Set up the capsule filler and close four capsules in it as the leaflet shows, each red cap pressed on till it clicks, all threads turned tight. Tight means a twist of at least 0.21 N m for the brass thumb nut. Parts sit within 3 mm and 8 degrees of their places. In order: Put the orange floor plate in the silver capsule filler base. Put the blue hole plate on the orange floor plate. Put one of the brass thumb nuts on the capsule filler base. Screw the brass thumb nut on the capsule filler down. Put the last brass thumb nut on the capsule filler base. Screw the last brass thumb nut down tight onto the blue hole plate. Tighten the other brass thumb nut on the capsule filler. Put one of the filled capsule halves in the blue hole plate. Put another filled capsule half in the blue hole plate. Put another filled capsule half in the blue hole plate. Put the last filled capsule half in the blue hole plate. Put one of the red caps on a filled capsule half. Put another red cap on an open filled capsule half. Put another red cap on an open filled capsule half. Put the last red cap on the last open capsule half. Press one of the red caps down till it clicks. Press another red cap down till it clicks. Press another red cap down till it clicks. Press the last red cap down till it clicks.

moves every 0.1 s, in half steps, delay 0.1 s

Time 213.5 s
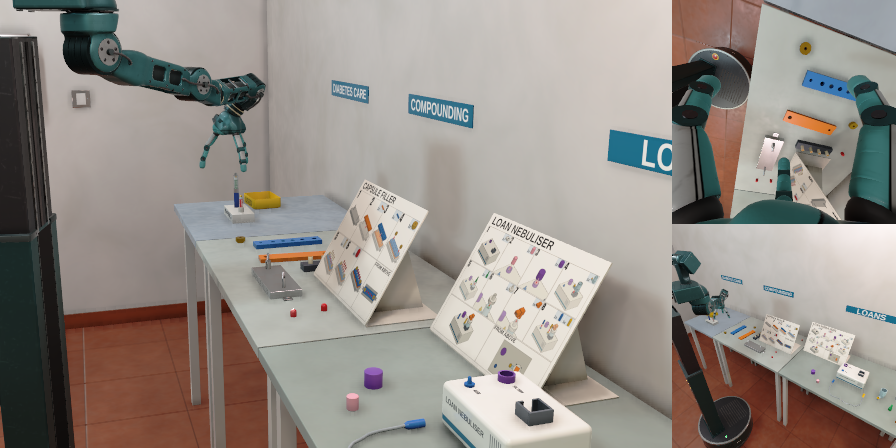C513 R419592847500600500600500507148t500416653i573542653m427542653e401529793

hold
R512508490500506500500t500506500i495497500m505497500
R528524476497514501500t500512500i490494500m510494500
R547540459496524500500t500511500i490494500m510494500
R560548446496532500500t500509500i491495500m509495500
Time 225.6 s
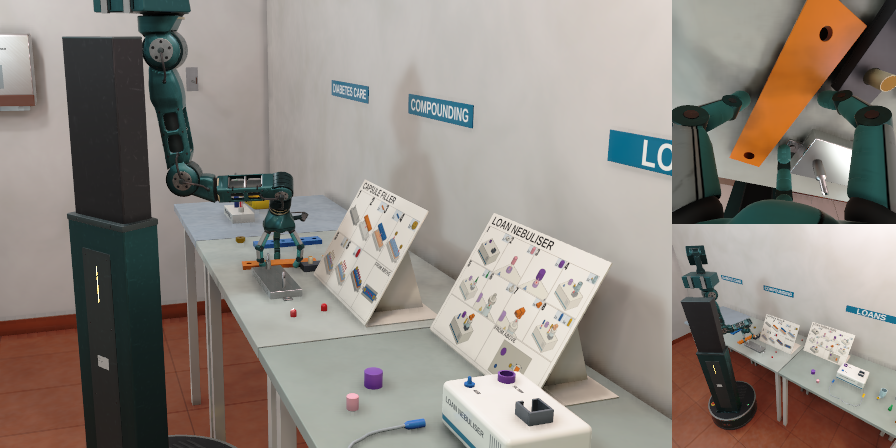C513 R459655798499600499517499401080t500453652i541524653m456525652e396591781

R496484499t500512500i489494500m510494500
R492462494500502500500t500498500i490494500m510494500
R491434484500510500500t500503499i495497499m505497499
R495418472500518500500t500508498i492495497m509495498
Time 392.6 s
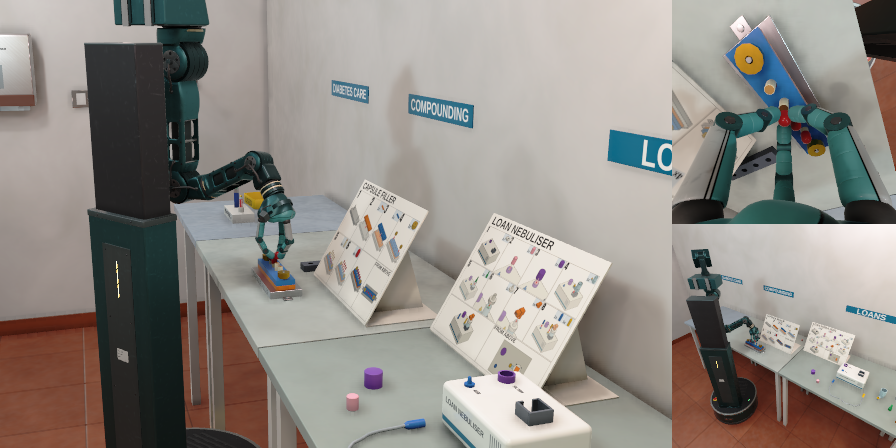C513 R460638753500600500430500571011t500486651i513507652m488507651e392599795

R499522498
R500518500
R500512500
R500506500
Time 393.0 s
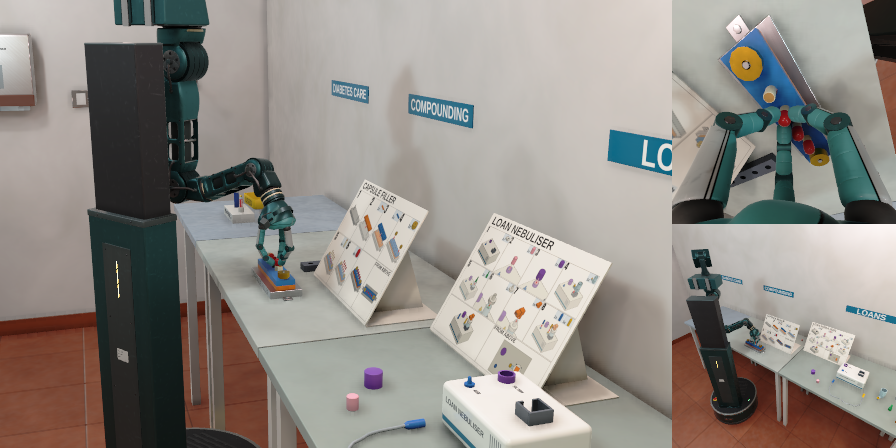C513 R460642752500600500430500571011t500486651i513507652m488507651e391599795

R500502500
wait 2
Rt500503499i496497498m504497498
Rt500501500i499500500m501500500
Rt500499500i501500500m499500500
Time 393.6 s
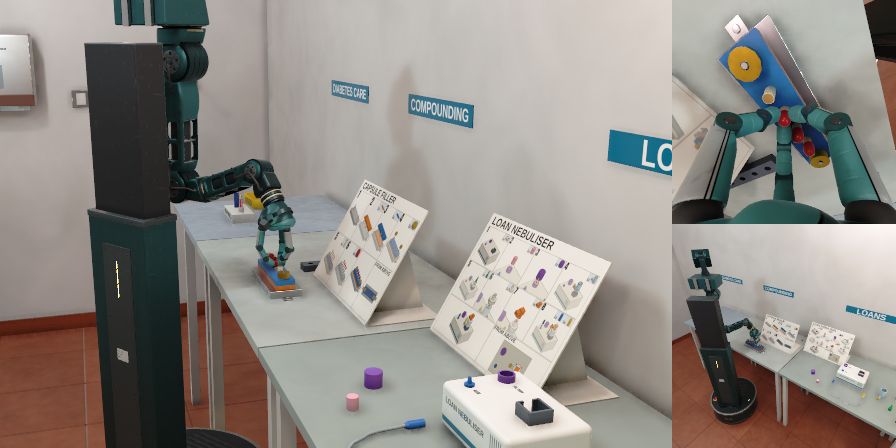C513 R460642752500600500430500571012t500486652i513507652m488507652e391599796

Rt500498500i501501500m499501500
Rt500498500i502501500m498501500
Rt500497500i502501500m498501500
Ri502501500m498501500
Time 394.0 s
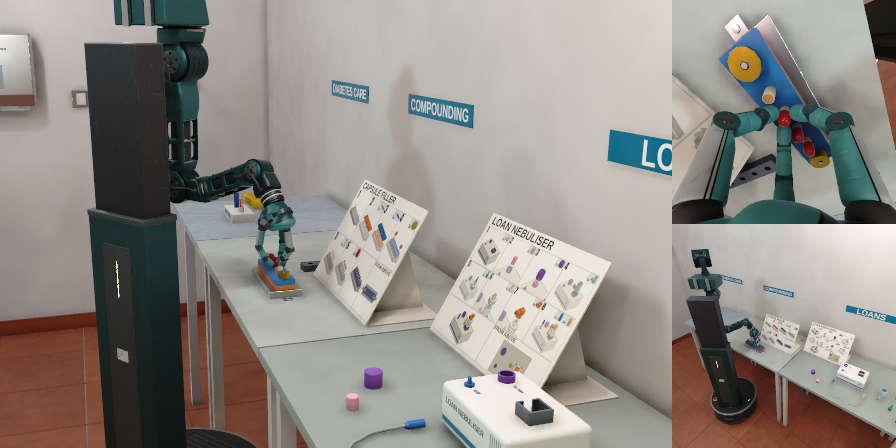C513 R460642752500600500430500571018t500483652i515509652m485508652e391599796

Rt500497500i502501500m497502500
Ri502501500
Rt500498500
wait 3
R500484500t500499501
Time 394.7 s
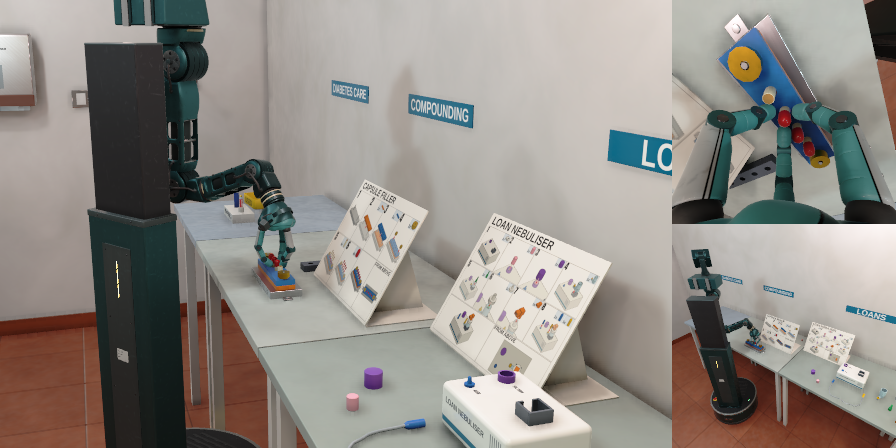C513 R460642752500600500430500571023t500480652i517510652m483510652e391599795

R500466500
R500450500i501500500
R500444500
R500462500
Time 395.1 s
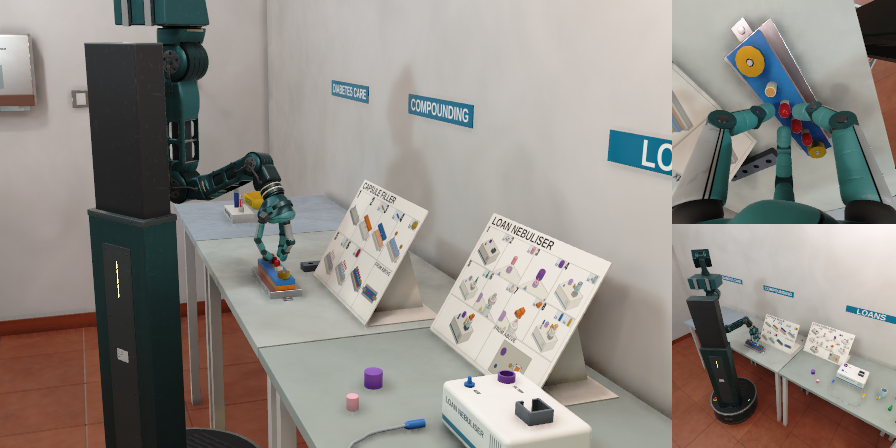C513 R460634752501600500430501571024t500479653i518510652m483510652e394599794

hold
hold
hold
R523490494500504500500t500495500i505503501m494503501
